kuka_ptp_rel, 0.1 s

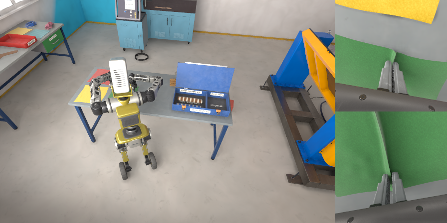R joints 76 39 -83 98 -101 89 -2, 455 -157 13, 0 1 -100, 87 -50 -1, 7. L joints 97 -1 -126 47 -58 70 101, 565 32 13, 0 0 -100, 87 -50 0, 2. Torso joints 331. Base. Camera -1125 105 1386, 63 -27 -73, -37 -93 2

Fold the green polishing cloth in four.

R: GRIP(4.0)
L: PTP_REL {A1 0.02, A2 -0.07, A3 0.02, A4 -0.10, A5 0.04, A6 0.08, A7 -0.02}
L: GRIP(3.5)
